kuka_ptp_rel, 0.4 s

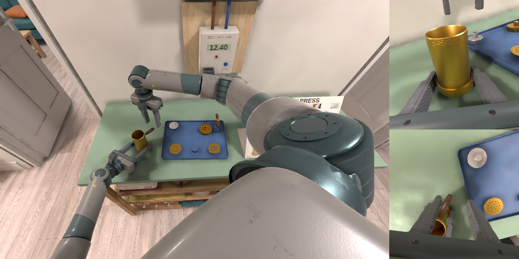R joints 54 39 -59 89 -117 95 109, 643 -283 968, 0 1 -100, -93 -38 0, 53. L joints 30 1 -49 55 -79 30 -86, 650 -197 857, 33 -89 -31, -94 -34 0, 71. Torso joints 892. Base. Head -44 52. Camera 111 -54 1610, 44 -43 -79, -69 -72 0

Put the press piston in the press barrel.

R: PTP_REL {A1 -3.87, A2 4.60, A3 0.52, A4 -5.96, A5 0.21, A6 -7.04, A7 -9.14}
R: GRIP(41.7)
L: PTP_REL {A1 -0.02, A2 0.02, A3 0.07, A4 -0.02, A5 0.07, A6 0.07, A7 -0.09}
L: GRIP(60.6)
